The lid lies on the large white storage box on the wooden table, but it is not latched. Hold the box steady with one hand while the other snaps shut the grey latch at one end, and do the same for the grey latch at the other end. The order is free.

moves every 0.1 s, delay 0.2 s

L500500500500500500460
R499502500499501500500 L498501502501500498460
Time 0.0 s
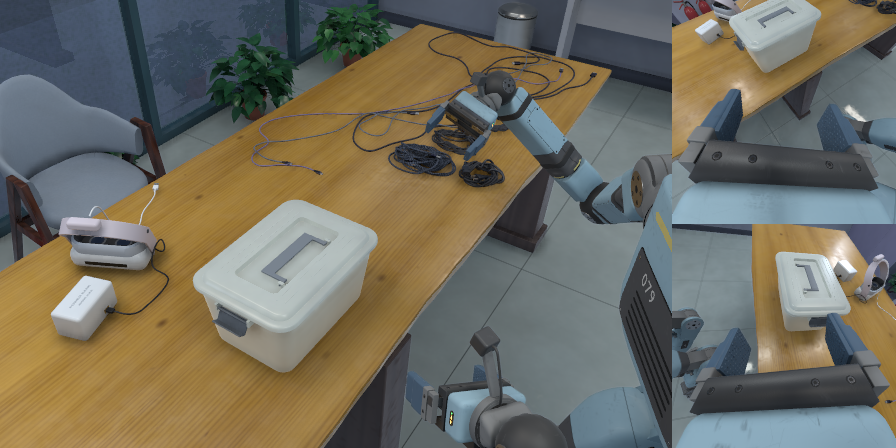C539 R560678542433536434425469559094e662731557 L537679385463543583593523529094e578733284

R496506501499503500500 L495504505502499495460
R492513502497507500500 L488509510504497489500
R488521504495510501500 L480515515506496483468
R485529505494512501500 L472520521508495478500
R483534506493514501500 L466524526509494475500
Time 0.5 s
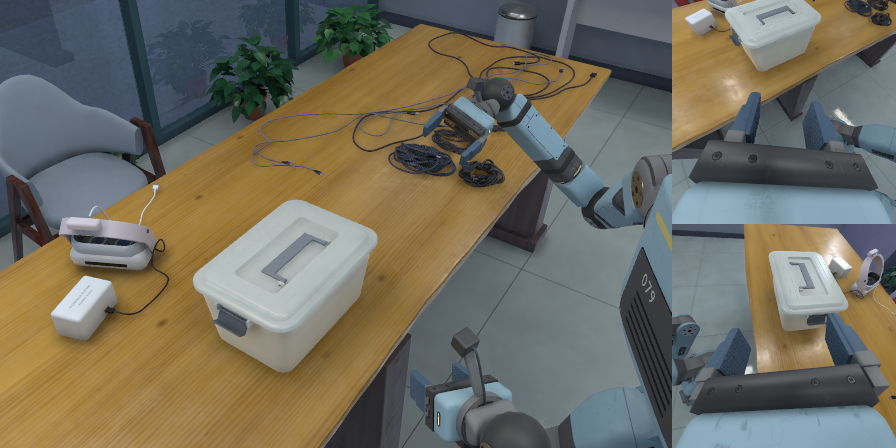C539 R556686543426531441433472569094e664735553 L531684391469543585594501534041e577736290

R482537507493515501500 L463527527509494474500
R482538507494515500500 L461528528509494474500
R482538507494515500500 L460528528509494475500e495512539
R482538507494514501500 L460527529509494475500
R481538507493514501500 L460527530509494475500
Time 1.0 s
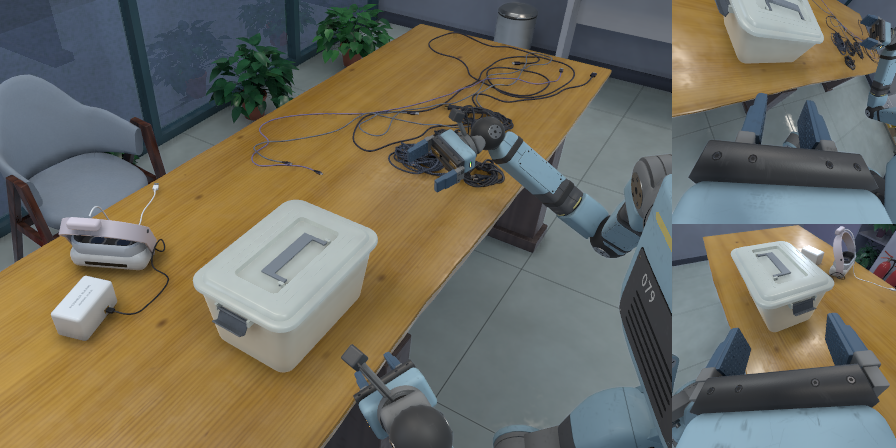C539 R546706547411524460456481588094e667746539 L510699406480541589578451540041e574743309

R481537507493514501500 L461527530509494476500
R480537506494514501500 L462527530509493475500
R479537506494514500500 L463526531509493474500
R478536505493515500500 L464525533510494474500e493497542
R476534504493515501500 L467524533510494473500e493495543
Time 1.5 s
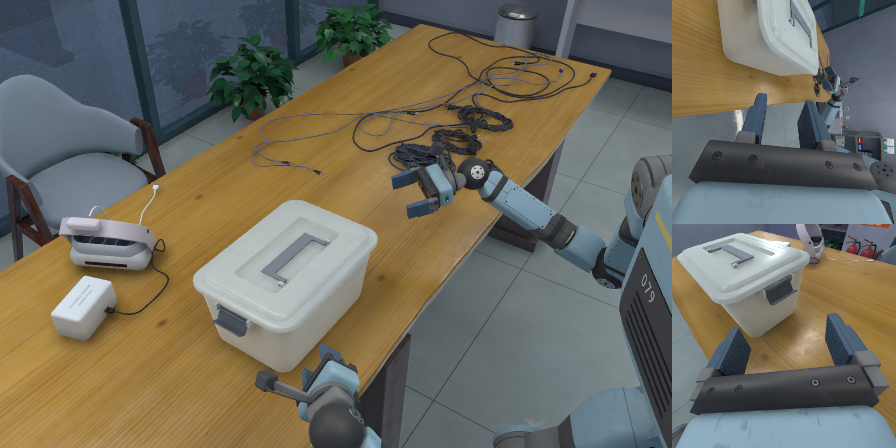C539 R536725550404520480478492597094e664757524 L491712422487534593544418536041e569744330

R478528503494514501500 L473520530509493475500e494493537
R481521502495512500500 L479514526507494479500e495493529
R486514500496509500500 L487509518505496485500e497495521
R490509500497506500500 L492505511503497491500
R495504499 L496502506502498495500
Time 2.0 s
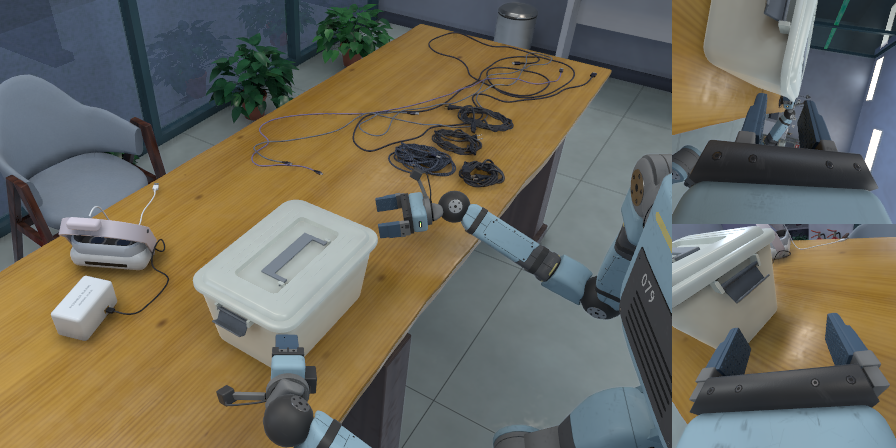C539 R524739551402517502503503600094e654764508 L477722437491523597501403523041e566741348

hold
hold
hold
hold
R498501500 L500502506
R494502499500501500500 L499503512
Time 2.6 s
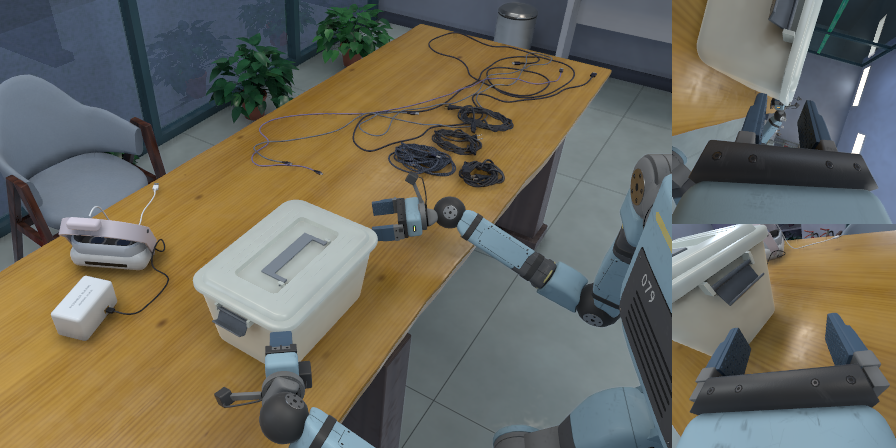C539 R523740551402518503504504600094e653764505 L476722438490522597498403522041e566741350

R489504497 L498505520
R485505496 L498506524
R483505495 L499505521
R483506494 L499502516
R484504494 L499500510
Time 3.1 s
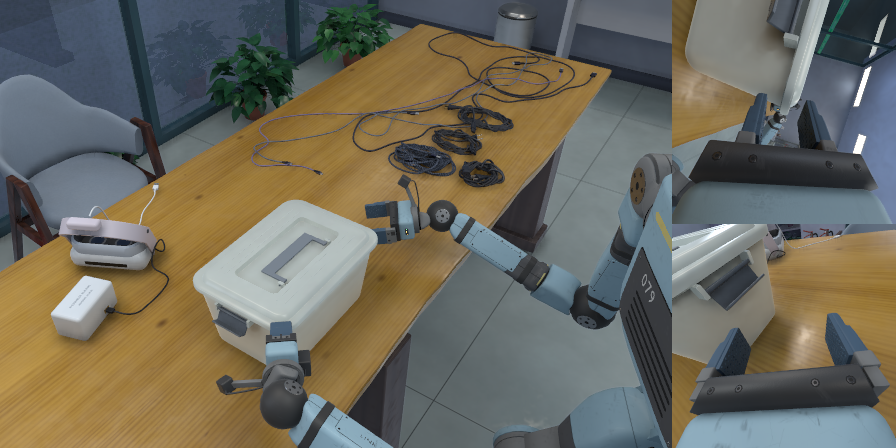C539 R517742550402518504505504600094e647765504 L476725448490522597498403522041e565738356

R484503494 L499500507500500500460
R484500493
R487498492
R492493494
R497490498
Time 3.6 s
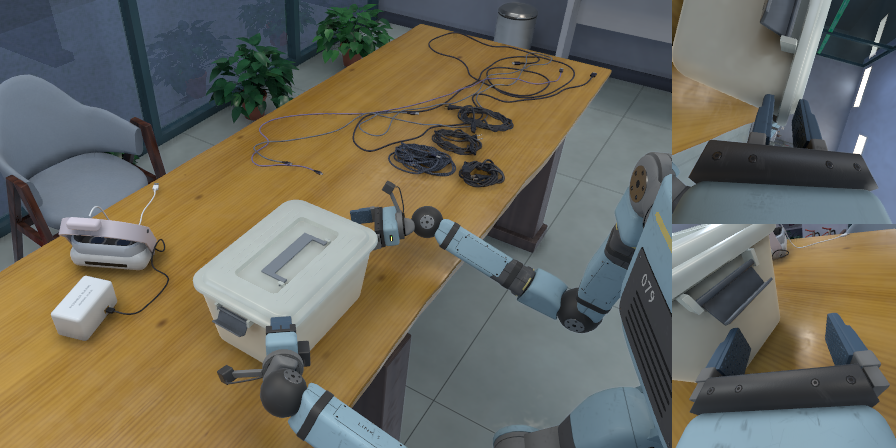C539 R508743546402518504505504600094e639765501 L475725452490522597498402522014e564737358

R503491504
R507493509
R508491512
R508489512502499500500
R506486509503499500500
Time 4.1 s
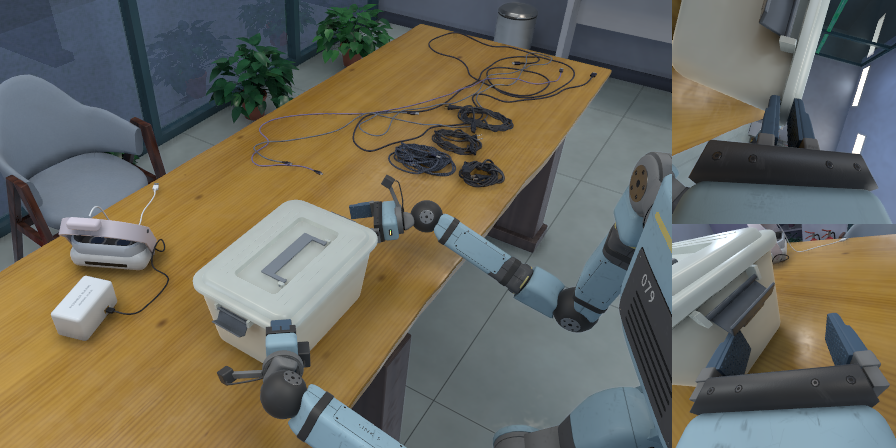C539 R510738549402517504505503600094e639765503 L475725451490521597498402521014e565737358

R503483506504499500500
R500482502505499500500e497497510
R498484498504500500500e496497508
R496487495503500500500e494498502
R494490493503499500500 L500501501
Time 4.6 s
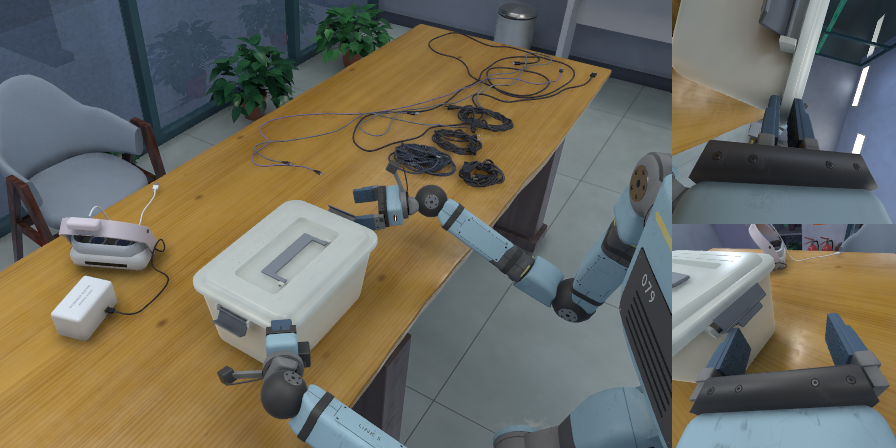C539 R511729551402517504503495600094e638763508 L475725452490521597498402521014e565737358

R493494491 L502501504
R494498491500500500500 L505501507
R494499489 L507501510
R493499487 L508500513
R492500487 L509500515
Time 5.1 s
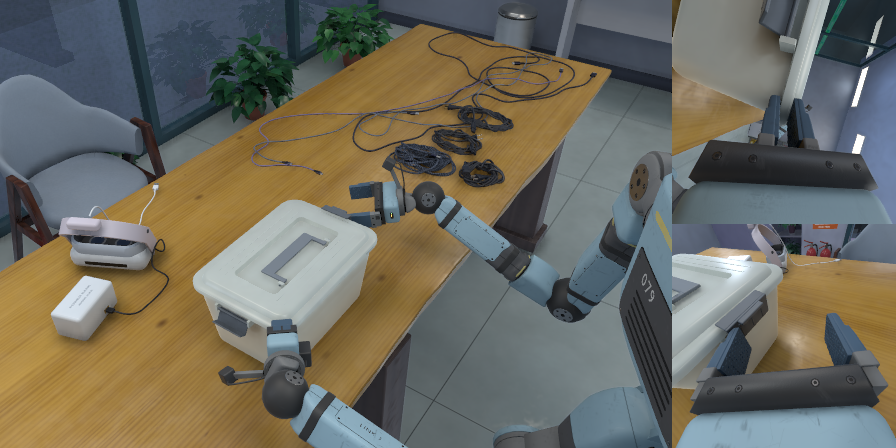C539 R509727548402517505504493600092e635763507 L476725452489521597498402520014e566738358

R492500486 L509500517
L509501518
R494500486
hold
hold
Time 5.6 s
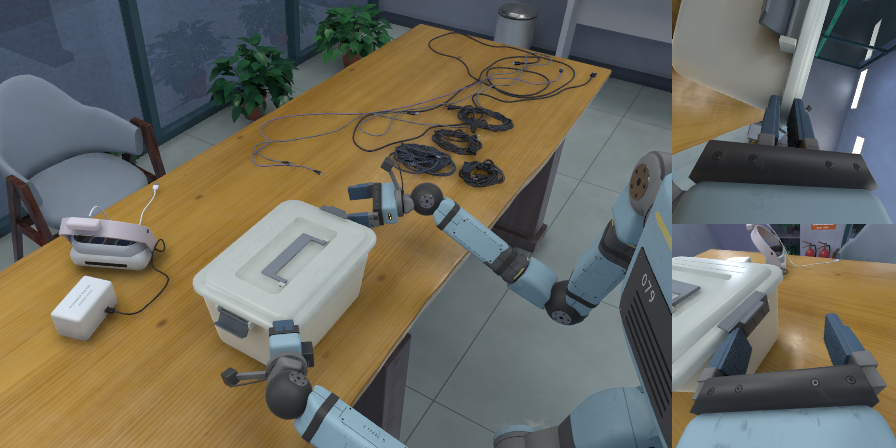C539 R508727548402517506505494600091e634763506 L476725451488521597497402521014e566739357

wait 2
R493500485 L509500521
R491500483 L511500523
R490500480 L513500526
R489500478 L514500528
R489501478
R500500500500500500500 L500500500500500500510
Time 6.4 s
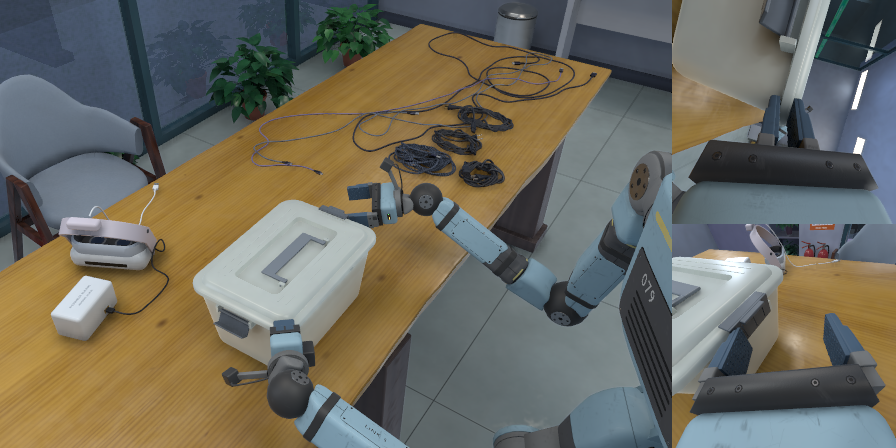C539 R507727547402517507506493600089e633763504 L477725452487522597497402521014e567739357

hold
hold
L500500503499501500490
R500501498
hold
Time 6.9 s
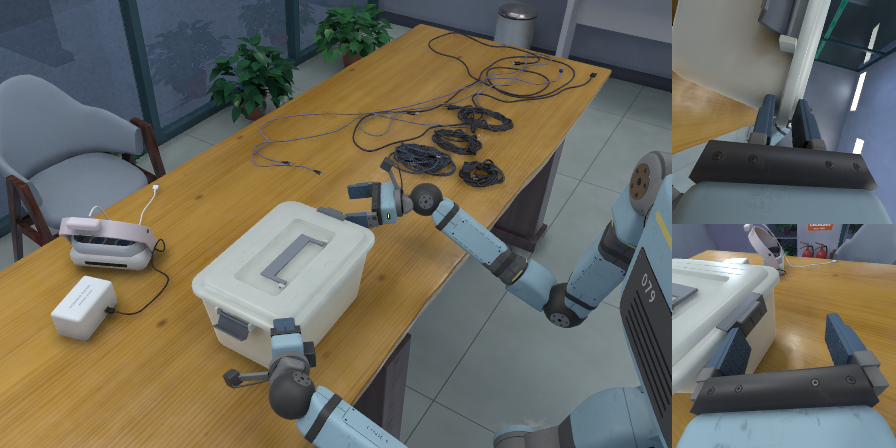C539 R507726548402517508507493600093e633763504 L477725451486521597497402521025e567739357

hold
hold
R497501499500495500500 L502500500500501500524
R496502501500491500500 L502500498
R500503505500494499500 L502500495
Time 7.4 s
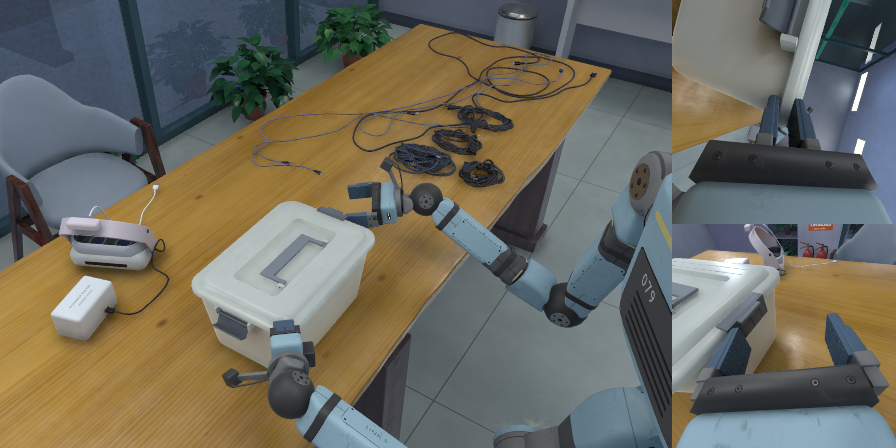C539 R507726548402517507506493600093e633763506 L477725451486522597497402522016e566739356

R506502507501497499460 L500500490499500500500
R508500502507497501460 L500500486
R509499496514495502460 L500501484499500502500
R513499490522492503465e529492526 L496506480496501512500
R516497485528489504500 L490510478492503524540e498501485
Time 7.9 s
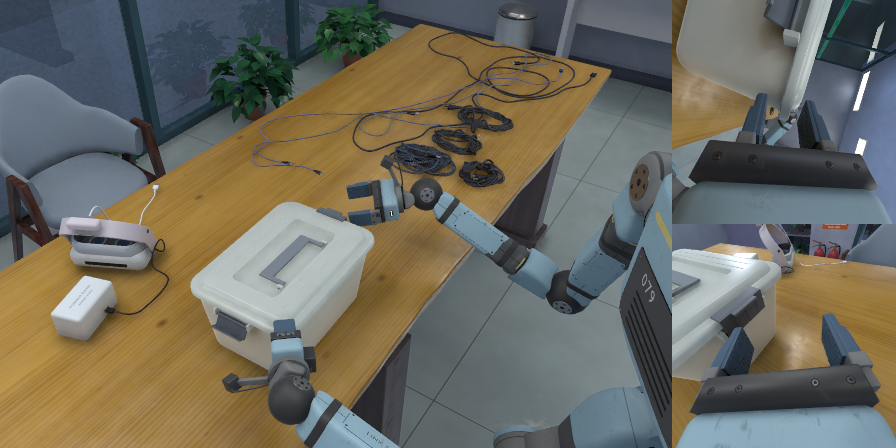C539 R510727549401517497494482598054e639761515 L477725445486523596498403523040e567741352

R518498482530488505500 L485512481490503529540
R519498481530488505500 L481515485489503529540
R518498479530489504500 L478517489489503529540
R517498477530489504500 L475518491490503529540
R515499477529488504500 L473517495490503529540
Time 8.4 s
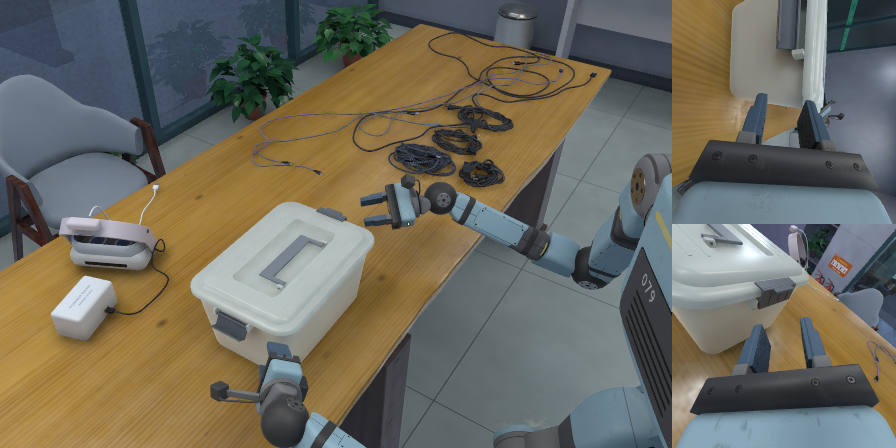C539 R518726540402514486480437575040e658753532 L470732437479531593542417537040e564739345

R514499476529488504500 L473516500489503529540
R512499476529489504500 L473515504490503529537
R509500476529489504500 L473513506490503528500
R505500479525490503500e502477525 L476511508491502526500
R502500485520492503500 L480508509492502522500
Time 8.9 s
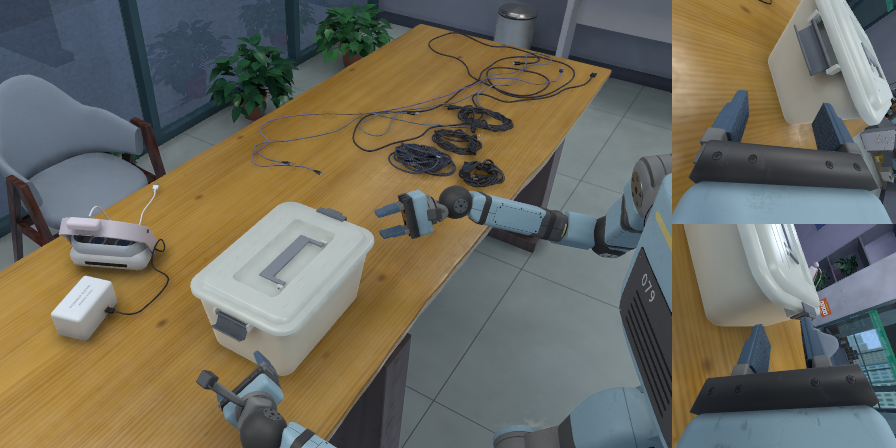C539 R526725526406519473476405518040e667741546 L453741436465533588582465545094e558732348

R501500490514495502500 L487505508494501516500
R500500494508497501500 L492502505496500510500
hold
R500500499501499500500
L500500500500500500500
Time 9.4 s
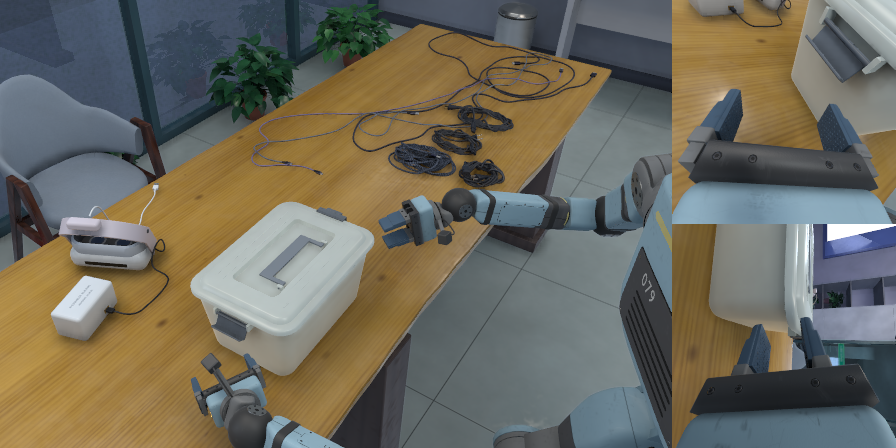C539 R527725520408523469479403493040e666735552 L447744440458531585589492546094e555728354

hold
hold
R493500497 L500500502
R486499494 L499500505
R483499494500501500500 L497501509
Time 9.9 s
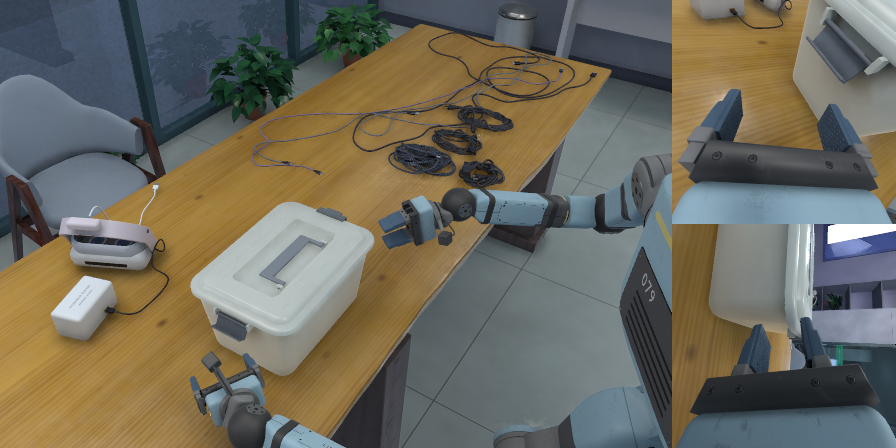C539 R526725520408523469479403492040e665736552 L447743440458531585589492546094e555727354

R484500494 L497502512
R488500496 L499500514500501500500
R493501497500500500460 L499500513
R497500499 L500499514
L502497515
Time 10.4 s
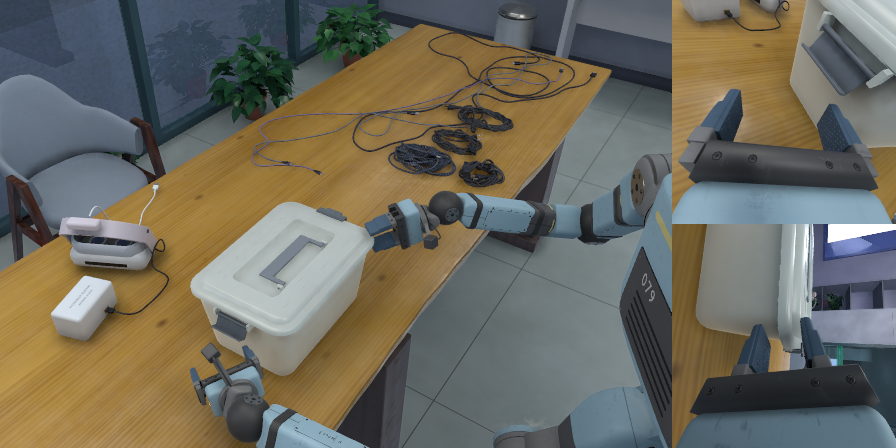C539 R518725517407523470479403493029e657740549 L446744447459531586589492545094e553723360

L502493510
L501491504e501501502
L497491496
L494493490
L491492487500500501500
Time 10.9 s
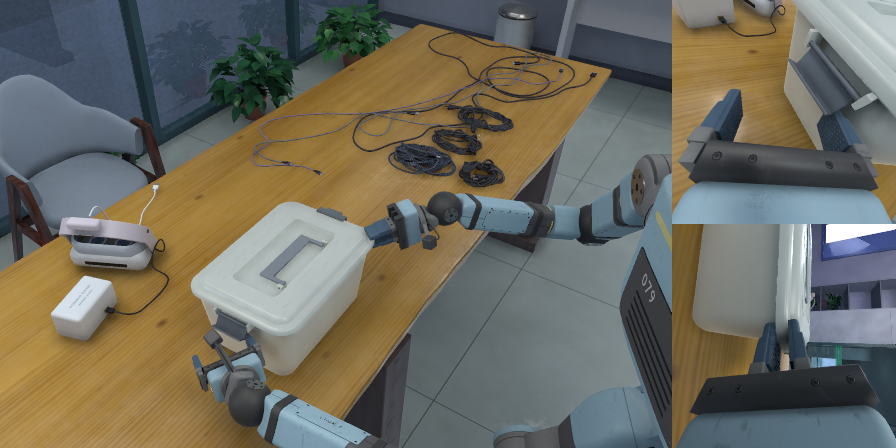C539 R518725517407521470480402493014e656741548 L445740449459531586589492545094e553722362

L492490488499501502500
L493486491499501503500
L495483496498501503500
L499482500498501503500
L501483503498501504500
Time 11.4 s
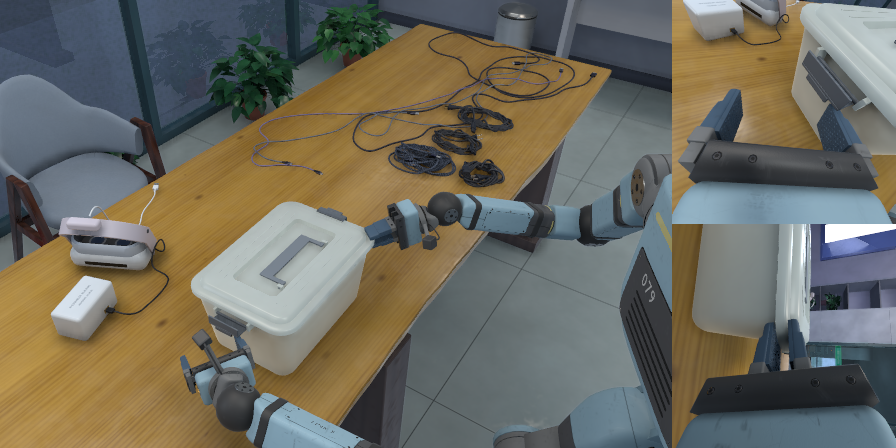C539 R518725517407521470480402493014e657741548 L442734445459531586590497544094e550719359

L503488506499501503500
R499501499 L504490509499501502500
R497501495 L506494510
R494501490 L508496512
R492501487 L510497516501501500500
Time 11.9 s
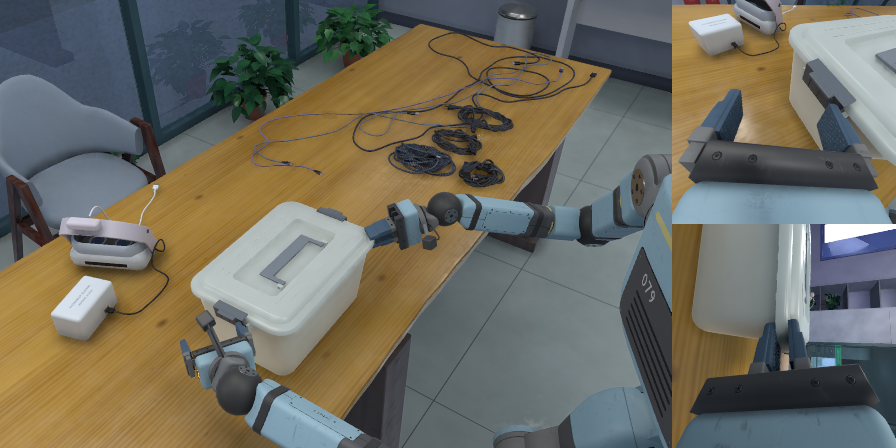C539 R518725517407521470480402493014e656741548 L443728447458532585590502543093e549719358

R490501485 L513497520
R488501483 L515498523
R487501482 L517499525
R486501484
hold
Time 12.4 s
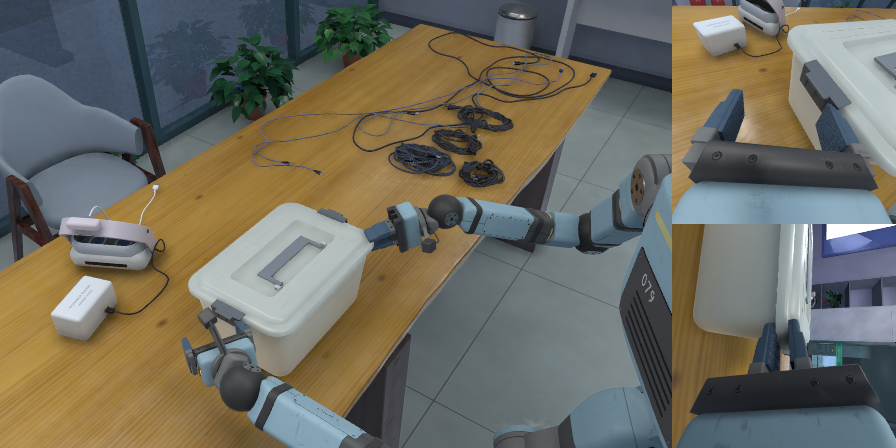C539 R518725514407522472479403493014e655744544 L443727448456531584589502546089e550720358

hold
hold
R492501494 L511498515
R497501502 L506498507
R498501504 L500499498
R499501504501499499526 L496500490
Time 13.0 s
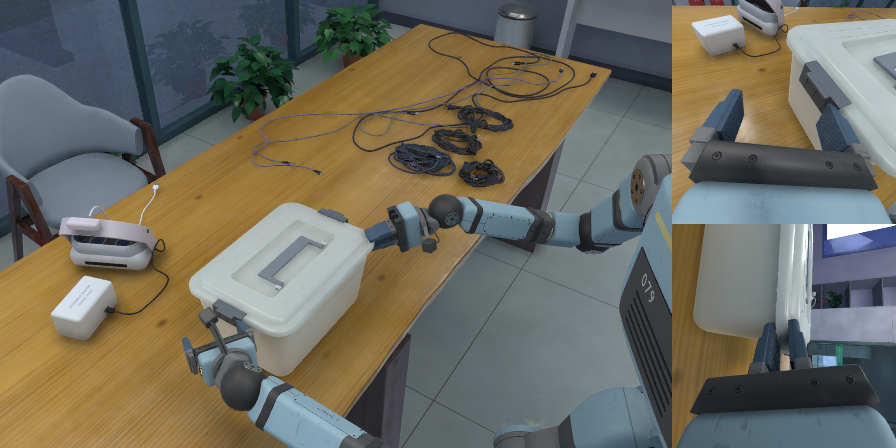C539 R519725516407522471479402494014e656743546 L444727448458531585590502544093e550719358

R500501503 L497498486e500503495
L500495485
R504499502500500499500 L503491483501500499500
R508499503500500500520 L504487478501500498500
R511498504 L506485477501499498500
